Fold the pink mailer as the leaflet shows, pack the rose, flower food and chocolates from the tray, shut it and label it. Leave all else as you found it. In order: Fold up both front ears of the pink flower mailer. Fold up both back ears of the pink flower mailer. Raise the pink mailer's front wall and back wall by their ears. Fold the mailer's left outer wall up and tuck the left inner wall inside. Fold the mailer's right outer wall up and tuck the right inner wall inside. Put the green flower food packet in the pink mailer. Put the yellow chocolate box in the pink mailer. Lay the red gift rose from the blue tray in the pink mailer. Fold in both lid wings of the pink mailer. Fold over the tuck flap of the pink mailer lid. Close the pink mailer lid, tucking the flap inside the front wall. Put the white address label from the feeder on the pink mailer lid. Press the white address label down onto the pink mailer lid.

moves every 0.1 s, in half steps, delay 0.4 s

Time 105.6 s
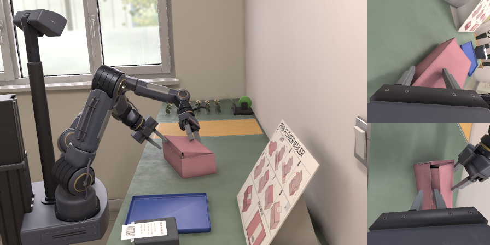C515 R471631669566572523568430523027e435551588 L504634677522569432459443429070e417570723

R501520499 L500498500
hold
R499504499
hold
hold
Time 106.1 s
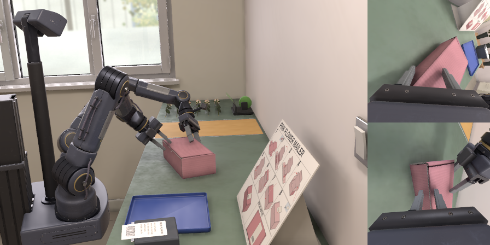C515 R475634671566571522568430523027e438552590 L504635677522570432459444428070e417571723

R484482491 L500484500
R468462479 L503468500
R457442458503494497500 L504448498
R461440436505488491497 L504438498503502500500
R478450417511480485500 L504438496507508498500
R496466404515474481500 L501448490513514498500
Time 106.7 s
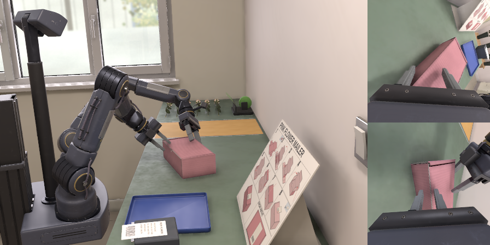C515 R472631669566571522568430523027e435551587 L505632677522570432459444428070e416570722

R506476399516470480500 L498464485517518499500
R506476399515468481500 L495478485518520498494
R504476398515468481500 L494486486518520498500
R502474401516470480500 L492488488518520498500
R498478405515474481500 L492488488517518496500
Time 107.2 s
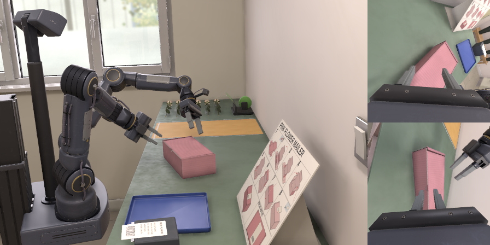C515 R468620648569559542553420526024e411547558 L506619676517575437452450428070e418567717

R495484414512478484500 L494490489515516498494
R497484415511482485500 L494492489515516498494
R495486405511484485500 L494492489515516498494
R490488393511488485500 L492488488517518496494
R485492386511494485500 L492488488520520496494
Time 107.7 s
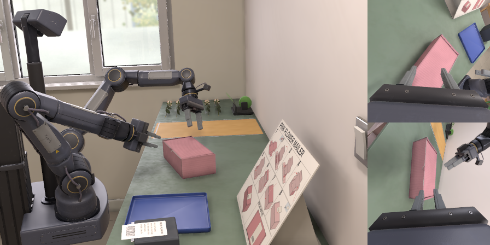C515 R468615623564542565532409527024e375557541 L504616673509584447439463430061e421567712

R485498386508500488500 L494488486520520496494
R482504383505506491500 L492488488518520498494
R480506383504512493500 L494488489518520498494
R476510388503518494500 L494488489518520498494
R474514384503522497500 L492486488520520496494
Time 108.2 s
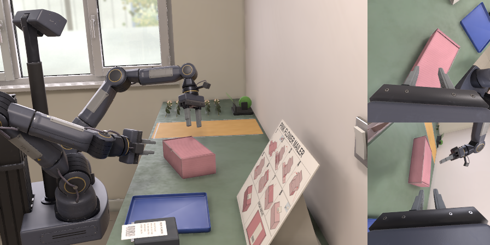C515 R466613596563527573518404520024e359562545 L503613670504591460427475436046e424566705

R474516384501526499500e474510519 L492486488520520496494
R474516384501526499500e475510512 L494488489518520498494
R473516382501528499500e482512508 L494488489518520498500
R473518385500526500500e489508500 L495486490518520498500
R471518384500528500500 L495486487520520496500
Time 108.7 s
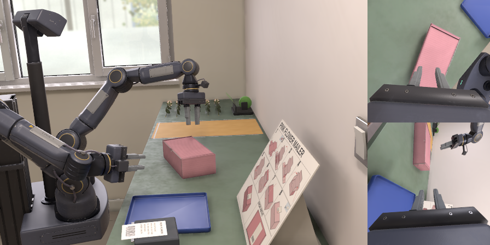C515 R459616567575522563516402515024e351564551 L502610666500597475416487447031e426565698

R473516385501526499500 L495488487518518498500
R471516384500528497500 L495488490515518498500
R471518384500526497500 L497490494513514498500
R470518382501528499500e488528475 L496492496510510498500
R470516382501528499500 L497496497507506498500
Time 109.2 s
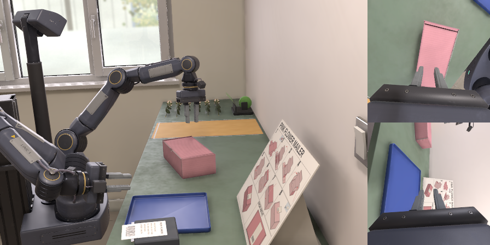C515 R453620540587521545518402510024e348567552 L501608664499600490409495460028e428566691

R468516387501526499500 L497498500
R479518390500526497500
R503524405500524497500
R528524431501518499500 L499498501
R544520467
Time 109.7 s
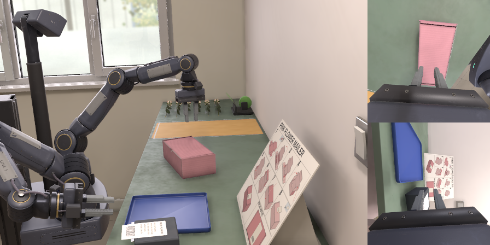C515 R445625509595518524518402505024e345573546 L501606662500600500405500469028e429565686

R541514494
R523506505
hold
hold
hold
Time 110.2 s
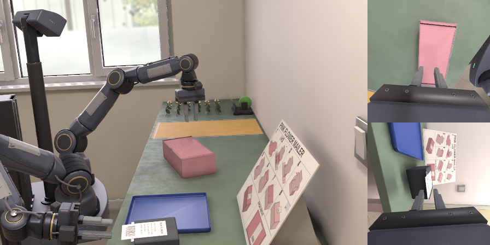C515 R449631491598517511517401501024e346581535 L501606662500600500405500469028e428565686

hold
R499496504
R500496506 L497500503
hold
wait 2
R510500504500502500500
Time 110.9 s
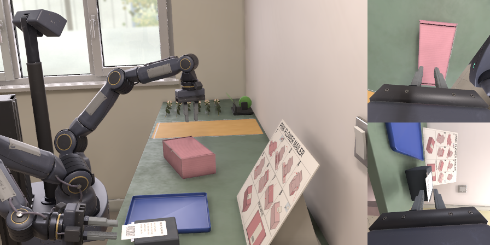C515 R451632492598517510517401501024e347581534 L501606662500600500405500469028e428565686

R521502506
R529502507500502500500e501510487
R524502506
R512500505500502500500
hold
R499498501
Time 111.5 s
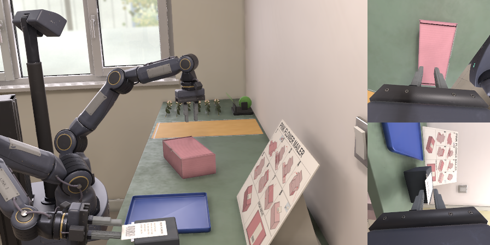C515 R454632492598517509517401501024e347581533 L501606662500600500405500469028e428565686

R499498501499500499495
hold
hold
R499498501
hold
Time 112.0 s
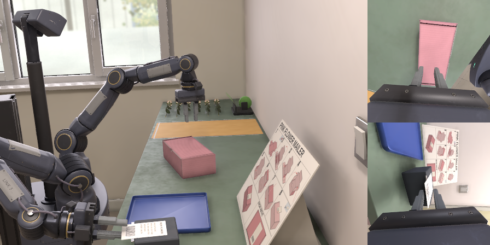C515 R457632493598517508517401501024e348583532 L501606662500600500405500469028e428565687

R499498501500500500495
hold
R499498501500500500496
hold
R499498501500500500497
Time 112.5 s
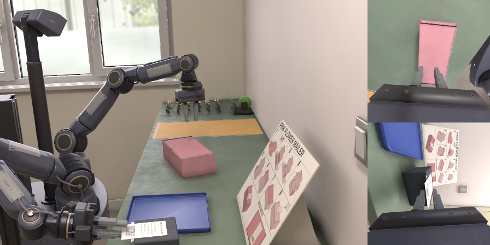C515 R457632493598517508517401501014e347583532 L501606662500600500405500469028e428565687

hold
R497498500500500500497
hold
hold
hold
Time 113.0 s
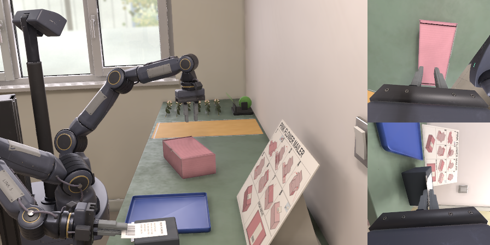C515 R457632493598517508517401501003e347583532 L501606662500600500405500469028e428565687

R499474501
R502446504
R508422512499498501500
R518416528499494504500
R539438555498488509500
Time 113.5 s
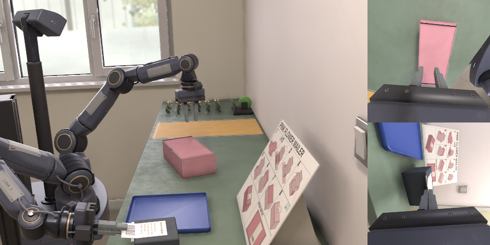C515 R457631493598517508517401501000e348582532 L501606662500600500405500469028e428565686

R556466581495484512500
R565482595493482513500e543458521
R563484596494480516500e545460519
R563484599494480516500
R560486594494480516500
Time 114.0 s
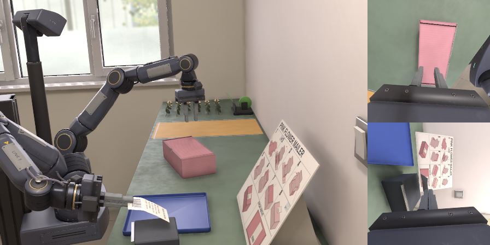C515 R463616501597522513522402504000e354569540 L501606662500600500405500469028e428565687

R562486595495480514500
R560484594495480514500
R561484597495480514500
R560484594492480514500 L497498503
R558484594493480513500
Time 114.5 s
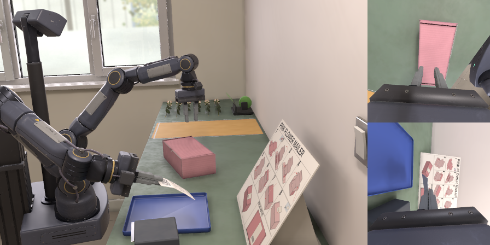C515 R480612525589537528534407514000e366558545 L501606662500600500405500469028e428565686

R556484595493482513500
R549486600496484510500
R544488606498486509500
R533490609499490504500
R523494611500494503500
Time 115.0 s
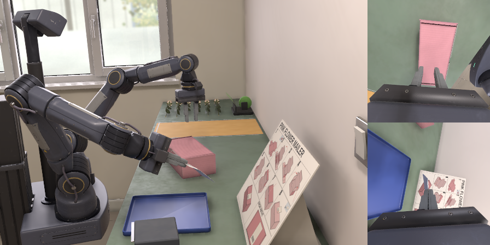C515 R498609551576551541543414527000e384550550 L501606662500600500405500469028e428565687

R510498613501498499500
R500500615503500494500
R489502612505504491500
R482504614508508488500
R475508610508510486500
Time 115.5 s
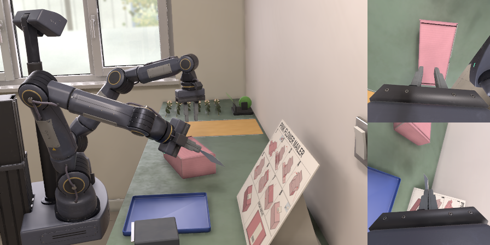C515 R507607579570555546545416531000e392549551 L501606662500600500405500469028e428565687

R470510609508512486500
R468510609508512486500
R468508606508512483500
R468506606508512483500
R468506609509512484500
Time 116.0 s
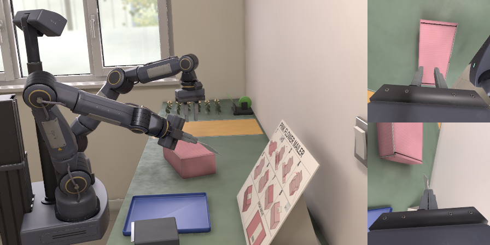C515 R504609605577546544538411525000e393549550 L501606662500600500405500469028e428565687

R469506605509512484500
R469508607509512484500
R470508603508512486500e577496612
R471508596508512486500e566504615
R476506576507510487500
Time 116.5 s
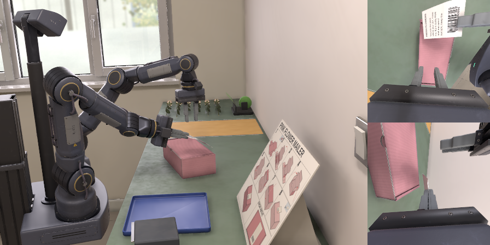C515 R495612635588530538527405513000e412546561 L501606662500600500405500469028e428565687

R481502556504506490500
R490500529
hold
hold
R499498499
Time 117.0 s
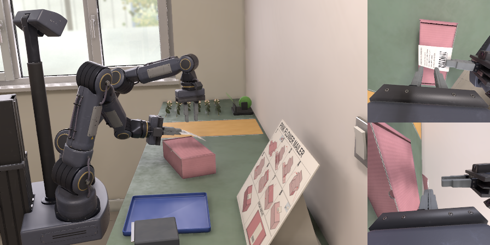C515 R489614656593519531518402506000e425546583 L501606663500600500405500469028e428565687

R497502500500502500500 L499502499
R496518504500506500500 L497514500500500503500
R492536506500510500500 L497530500499502504500
R486548503 L497550500497502506500
R482550499 L497564500497500506500
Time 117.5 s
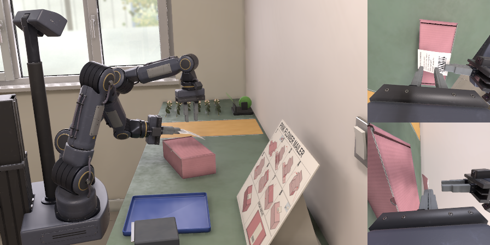C515 R489615659594517530517402505000e426547588 L501606662500600500405500469028e428565687

R483544495 L496566499499500507500
R487534496 L497560500499500507500
R493520499500502500500 L496550499497500506500
R497506500 L497536500497500503500
L497530500499500501500
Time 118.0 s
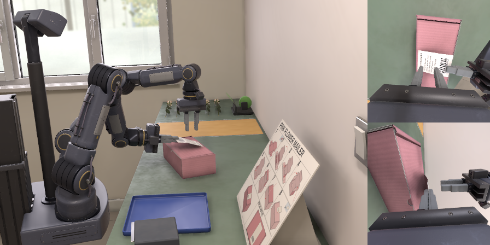C515 R486626659595517526517402505000e431551600 L501619663495600498405495469028e430567689

L499530499
L499526499
L499522499
R499498499 L497514500
R499496499501500499513
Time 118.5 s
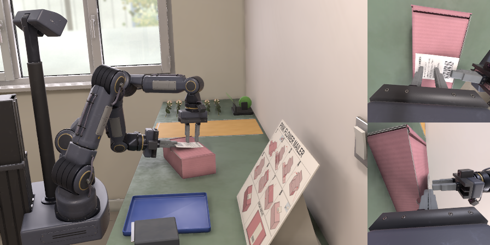C515 R485628659595517525517402505000e432552603 L500630663492600497405491470028e431569691

hold
hold
hold
hold
hold
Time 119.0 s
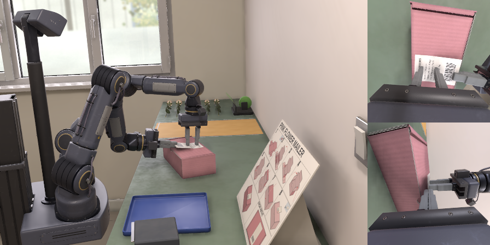C515 R485629659595518525517402505000e432552603 L500631662492600497405491469028e432569691

R496498499
R476494497 L497510500501500501500
R456490495 L497510500501500499500
R447488495 L497510500502500491500
R453490498 L497506500504500487500
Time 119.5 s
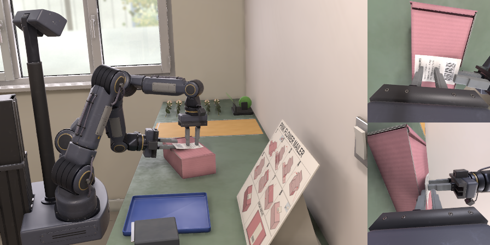C515 R485628659595517525517401504013e432552603 L500632662493600497405492469028e431569691

R470494500 L496494499
L489478498503500497500
L461478486
L434488477
L445508482
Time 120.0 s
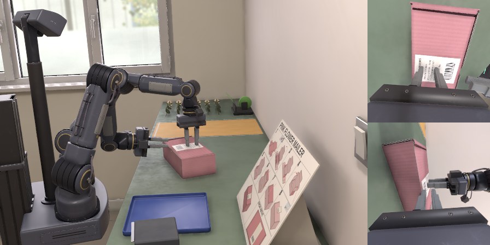C515 R475626658595517526517401504013e427550603 L500632662500600500405500469028e428566692

L474522493
L497524500
L500514500
hold
hold
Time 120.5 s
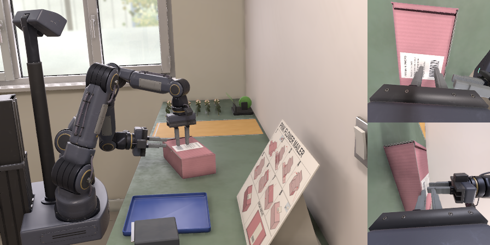C515 R474626658595517525517401504013e427550603 L490631659500600500405500469028e421560694

hold
hold
hold
R498500496
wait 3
R497488500500500500540 L499482501499500501532
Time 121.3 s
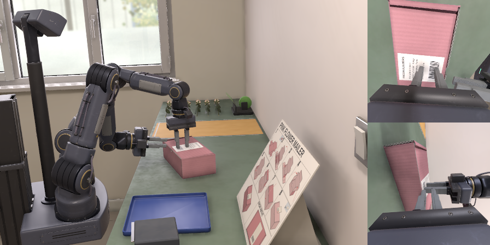C515 R474626658595517525517401504013e427550603 L490632659500600500405500469028e421560694

R494478500500500500540 L496456507
R490464499500500500540 L484430526500496497500
R487458499500500500540 L469424545501492493500
R486450501500500500540 L455434567502488491500
R487446499500500500527 L447450581504486490500
R489450500 L444462587504484487500
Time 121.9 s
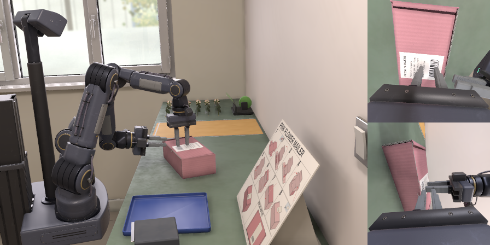C515 R474624658595517525517402504013e426549601 L491629660500600500405500469028e420560694

R490458499 L447466581502484489500
R492468500 L457470567502488491500
R494478500 L469478545503492494500
R499488499 L483488525
L492496509501498499500
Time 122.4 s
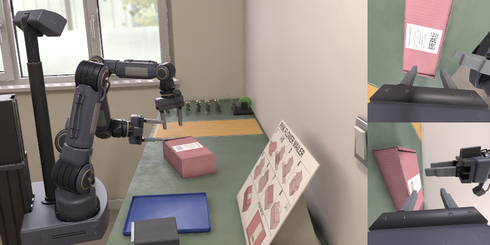C515 R471613658595518525517402504060e421546589 L480614677508600502409508460060e401551702

hold
hold
hold
hold
L498498496
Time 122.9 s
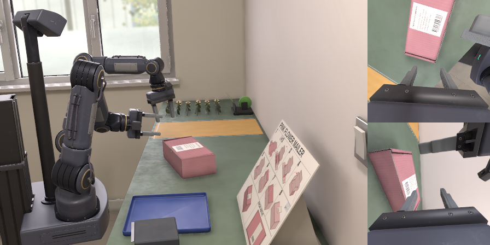C515 R471608658595518525517402504060e419545585 L473610688513599504412513454060e390549706

hold
L498498496
hold
hold
hold
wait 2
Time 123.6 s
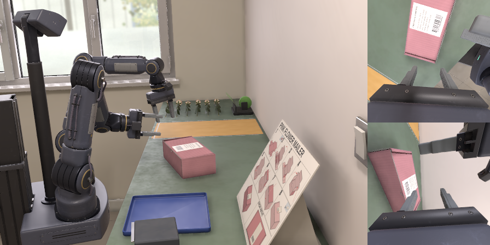C515 R471608658595518525517402504060e419545585 L473609688513599504413514453060e390549706

hold
L499498499
hold
hold
hold
